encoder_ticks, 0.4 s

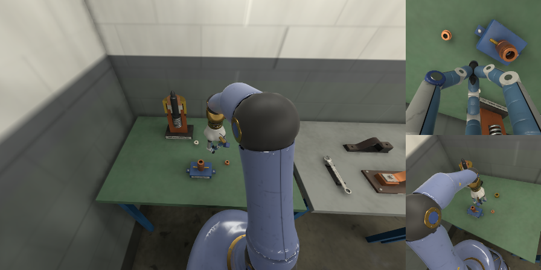R joints -29 21 -16 106 7 54 -79, 478 124 148, 0 -1 -100, 0 100 -1, 5, tips 0 -10 146, 8 5 146, -10 6 146. Torso joints 550. Base. Camera 20 154 724, 68 3 -73, 4 -100 0
1713,2291,1870,3250,2123,2660,1147,5,0,-10,146,8,5,146,-10,6,146,550,0,0,2048

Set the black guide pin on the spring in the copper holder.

1634,2248,1895,3287,2104,2667,1258,6,0,5,137,-10,-6,132,9,-5,133,550,0,0,2048
